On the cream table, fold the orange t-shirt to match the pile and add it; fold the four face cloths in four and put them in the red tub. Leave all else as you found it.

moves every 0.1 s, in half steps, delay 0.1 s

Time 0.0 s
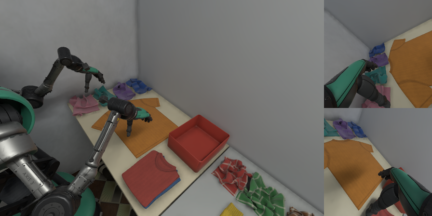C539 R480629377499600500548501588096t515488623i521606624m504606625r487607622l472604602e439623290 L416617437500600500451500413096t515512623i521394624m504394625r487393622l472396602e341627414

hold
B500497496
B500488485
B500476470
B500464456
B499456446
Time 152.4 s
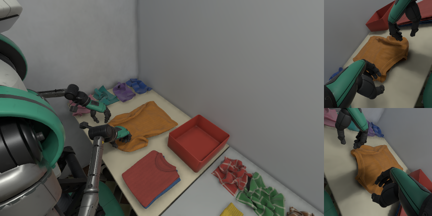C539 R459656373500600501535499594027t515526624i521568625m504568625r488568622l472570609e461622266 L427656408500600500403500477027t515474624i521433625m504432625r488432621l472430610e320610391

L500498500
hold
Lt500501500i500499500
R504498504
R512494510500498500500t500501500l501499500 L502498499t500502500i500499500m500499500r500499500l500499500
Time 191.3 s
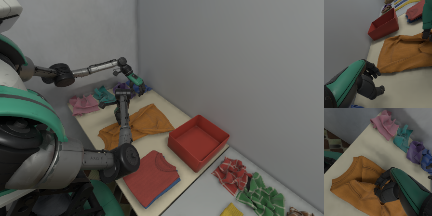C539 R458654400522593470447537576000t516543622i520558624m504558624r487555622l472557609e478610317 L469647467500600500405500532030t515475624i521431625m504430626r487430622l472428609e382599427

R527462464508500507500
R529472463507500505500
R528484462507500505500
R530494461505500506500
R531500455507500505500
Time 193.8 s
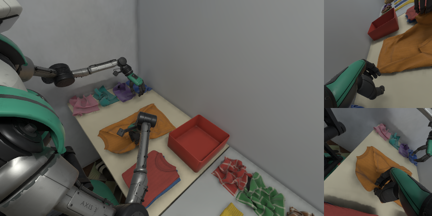C539 R479651372509599487443516580000t516543622i520558624m504558624r487555622l472557609e488609278 L469647467500600500405500532030t515475624i521431625m504430626r487430622l472428609e382599427

R477486529493500495500
R475494530493500495500
R475500530493500495500
R472502534492500493500
R471502537490500494500
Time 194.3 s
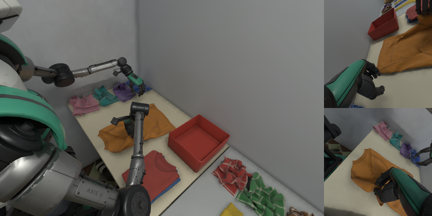C539 R473649380514597480444524579000t516543622i520558624m504558624r487555622l472557609e487611290 L469647467500600500405500532030t515475624i521431625m504430626r487430622l472428609e382599427

R470504539490500494500
R472506538489500492500
R472508534492500493500
R473508531493500495500
R475512530493498495500
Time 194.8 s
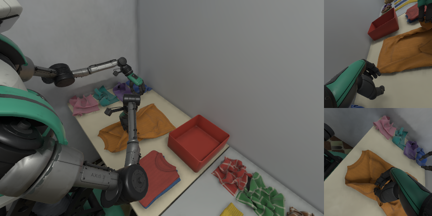C539 R466651389519594472445534577000t516543622i520558624m504558624r487555622l472557609e484611304 L469647467500600500405500532030t515475624i521431625m504430626r487430622l472428609e382599427

R475518530493498495500
R475528530495500494500
R476534528496500496500
R477536525496500496500
R482534522496500496500
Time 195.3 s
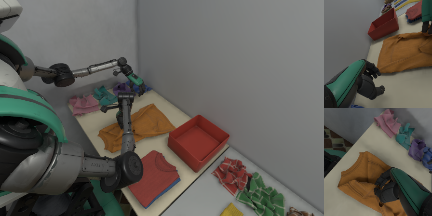C539 R460658396523591467447541574000t516543622i520558624m504558624r487555622l472557609e479611314 L469647467500600500405500532030t515475624i521431625m504430626r487430622l472428609e382599427

R486528516
R492518511499500498500
R496510504
R498502501
hold
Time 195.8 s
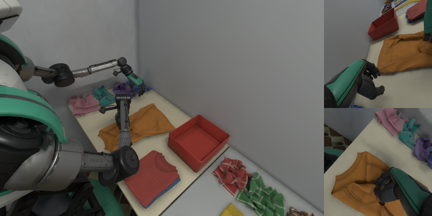C539 R458662398525590465447543574000t516543622i520558624m504558624r487555622l472557609e476611317 L469647467500600500405500532030t515475624i521431625m504430626r487430622l472428609e382599427

hold
R500500500
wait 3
Rt501511496
Rt501508497i500493498r500501500l500501500
R500500500501500502500t500499500i500498499m500501500r500504500l500504500
Rt500488502i500505501m500506501r500509500l499509500
R498500501503500501500t499490502i500502501m500503501r500505500l501505500
R498500501504500503500t500486502i500508501m500507501r500508500l500508500
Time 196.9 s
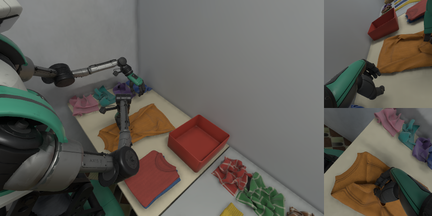C539 R458662398524591466447542574008t515537623i521560625m504561625r487561621l471563609e476612317 L469647467500600500405500532030t515475624i521431625m504430626r487430622l472428609e382599427

R500500500504500503500t500495501i500502500m500501500r500502500l501502500
R500500500504502503500t500493500i500507500m500506500r500506500l500507500
R500498500504502503500t500499500i500501500m500501500r500501500l500501500
R499492498506500504500t500496500i500505500m500505500r500505500l500505500
R500482496507500505500t500499500i500501500m500501500r500501500l500501500
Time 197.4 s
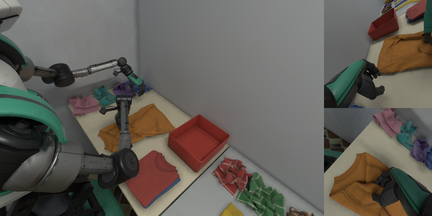C539 R458662399522592469447538576024t515527624i521566625m504566625r487567622l472569609e477612315 L469647467500600500405500532030t515475624i521431625m504430626r487430622l472428609e382599427

R501470493511500508500
R503460492514500511500t500502500i500498500m500498500r500498500l500498500
R502462490517500512500t500504500m500499500r500494500l500494500
R503470487515500513500t500501500m500499500r500499500l500499500
R507482479515500513500t500501500i500499500r500496500l501496500
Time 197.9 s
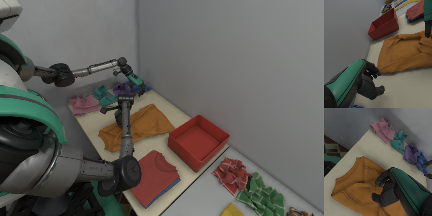C539 R458655397514597480444525579023t515528624i521566625m504567625r487565622l472567609e480614307 L469647467500600500405500532030t515475624i521431625m504430626r487430622l472428609e382599427

R511494472517500512500t500506498i500496499m500498499r500496500l501496500
R515504463520500513500t500503500i500496500m500496500
R519508457520500513500t500503500i500496500m500495500r500496500l500496500
R521510461517500512500t500501501i500497500
R515512468512500510500t500503500i500495500m500495500r500498500l500498500
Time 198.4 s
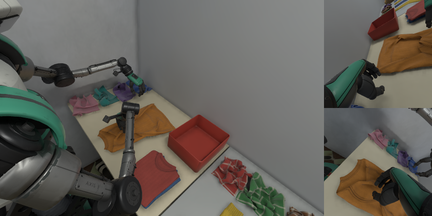C539 R461654390504600496442506582015t515532624i521562625m504562625r487560622l473562609e481616290 L469647467500600500405500532030t515475624i521431625m504430626r487430622l472428609e382599427

R510518479505500506500t500504500m500496500
R504524487i500499500m500499500r500499500l500499500
R503532492t500499500i500499500m500499500
R502536495t500501500i500499500
R501534497t501508497i500495498m500497499
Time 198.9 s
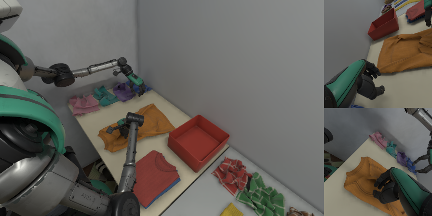C539 R463660386500600499442500582009t515535624i521558625m504559625r487558622l473560609e480616284 L469647467500600500405500532030t515475624i521431625m504430626r487430622l472428609e382599427

R499528498t500501500i501500500m501500500
R496518504t500505498i500497499m500499499
R490510512t500509497i500495499m500497499
R484504521t501514494i499492497m500496498
R478502529t501511496m500497499r500494500l500495500
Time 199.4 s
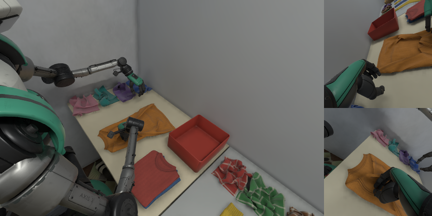C539 R461665387500600499442500582000t515543622i521554624m504556624r487558622l473560609e478617286 L469647467500600500405500532030t515475624i521431625m504430626r487430622l472428609e382599427

R477500529t500492503i500503501m500503502r500498500l500499500
R477500529t501497501i500499500m500502501r500495500l500495500
R478500529t500492503i500503501m500502501r500502500l500499500
R475500530t500496502r500503500l500502500
R473500531m500501501
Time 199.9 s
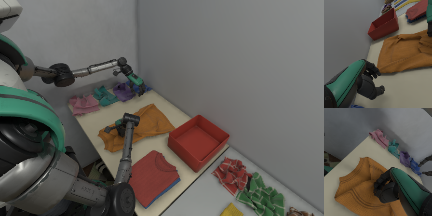C539 R456666394500600499442500582002t515539623i521555625m504556625r487555622l472556610e476619294 L469647467500600500405500532030t515475624i521431625m504430626r487430622l472428609e382599427

R472500534
R474500533
R474500533
R473500531
R475498530
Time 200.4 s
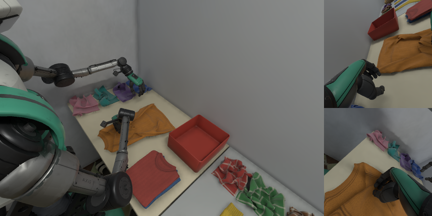C539 R449666403500600499442501582005t515537625i521557625m504557625r487558622l472559610e472619303 L469647467500600500405500532030t515475624i521431625m504430626r487430622l472428609e382599427

R478498529
R480500528
R483500524
R487500520
R492498515
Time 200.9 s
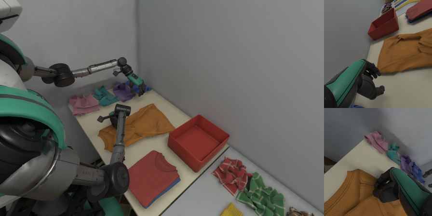C539 R444666409500600499442501582005t515537625i521557625m504557625r487558622l472559610e469619309 L469647467500600500405500532030t515475624i521431625m504430626r487430622l472428609e382599427

R495498512t500499500i500501500m500501500r500501500l500502500
R504488507502502499500t500498500r500502500
R512476501500506500500t500499500r500501500
R519456497500512500500t500496500i500504500m500504500r500504500l500504500
R523444493500516500500t500499500i500501500m500501500r500501500l500501500
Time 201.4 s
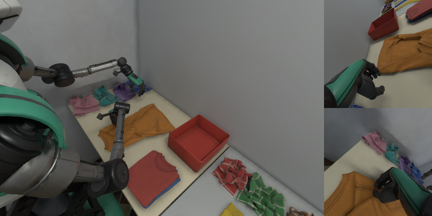C539 R445663412500600500444500583008t515535625i521558625m504558625r487559622l472561610e470618310 L469647467500600500405500532030t515475624i521431625m504430626r487430622l472428609e382599427

R530444492500518500500t500494500i500506500m500506500r500506500l500505500
R531452491500518500500t500499500i500501500m500501500r500501500l500501500
R538466490500516500500t500495500i500506500m500505500r500505500l500505500
R544478489500512500500t500499500i500501500m500501500r500501500l500501500
R555488486500512500500t500495500i500505500m500504500r500504500l500504500
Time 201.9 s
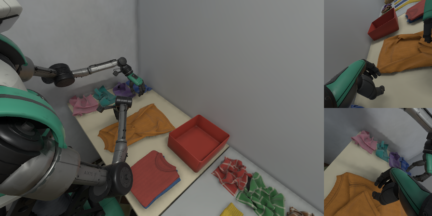C539 R453651409500600500457500590018t515530625i521564625m504564625r487564622l472566610e474617306 L469647467500600500405500532030t515475624i521431625m504430626r487430622l472428609e382599427

R565490483500512500500t500499500i500501500m500501500r501501500l500501500
R572492480500510500500t500496500i500504500m500504500r501504500l500504500
R577492480498510501500t500499500i500501500m500501500r500501500l500501500
R577494480498510501500t500497500i500503500m500503500r500503500l500503500
R574494479500510500500t500499500i500501500m500501500r500501500l501501500
